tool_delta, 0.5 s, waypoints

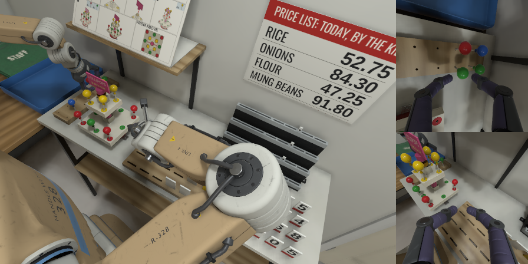R -104 546 460, -20 64 74, 97 0 26, 17, tips 0 -17 146, 0 17 146. L -383 669 778, 11 89 45, 34 -46 82, 36, tips 0 27 146, 0 -26 147. Base. Camera 1617, 9 77 63, 99 -12 0

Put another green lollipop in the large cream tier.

R500500500500500500501t500500500i500500500 L501502507498504501501t500500500i500500500 B500500500
